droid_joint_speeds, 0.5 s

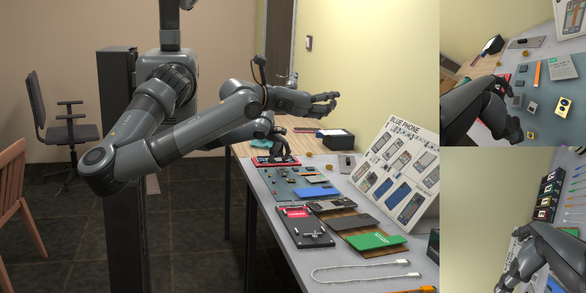R joints -36 50 43 143 -98 31 -72, 433 -252 432, 61 77 17, 76 -51 -42, 96, tips 17 -13 122, 29 106 123, 6 107 125, -18 107 121. L joints -6 11 -27 121 -25 -101 69, 439 217 55, -5 -5 -100, -66 -75 7, 26, tips 17 -17 108, 27 -75 109, 6 -44 75, -13 -40 67. Torso joints 729. Base. Camera 160 -1278 610, 3 95 -31, 100 -3 1

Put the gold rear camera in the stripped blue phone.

[0.00, 0.00, 0.00, 0.00, 0.00, 0.00, 0.00, 0.00, 0.000, 0.000, 0.000, 0.000, 0.000, 0.000, 0.000, 0.000, 0.000, 0.000, 0.000, 0.000, 0.04, 0.27, -0.15, 0.03, 0.43, 0.61, -0.72, 0.74, 0.000, -0.001, -0.003, 0.001, -0.004, 0.001, 0.000, 0.001, 0.000, 0.000, 0.000, 0.001, 0.000, 0.000, 0.000, 0.000]
